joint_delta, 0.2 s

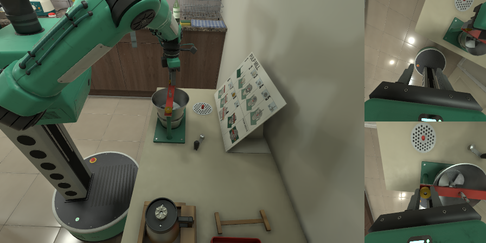R joints 127 2 -122 97 -52 61 67, 511 71 180, 1 1 -100, 12 -99 0, 27. L joints 149 51 -116 133 -49 84 78, 350 203 311, -1 -1 -100, 11 -99 1, 60. Torso joints 584. Base. Camera 450 -674 624, 11 72 -68, 99 -13 2

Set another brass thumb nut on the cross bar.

R541474456504563468738473 L501501500502500500501500 B500500500
